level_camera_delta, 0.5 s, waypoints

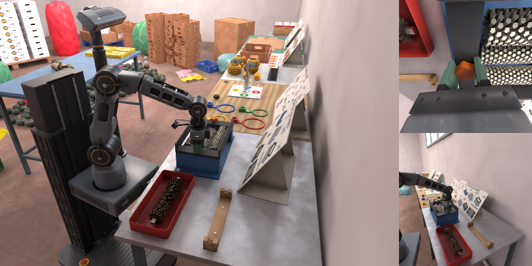R -9 645 978, 0 100 1, 13 -1 99, 34. Base. Camera 757, 0 51 86, 100 1 0

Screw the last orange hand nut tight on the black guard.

R499500500499619501466 B500500500
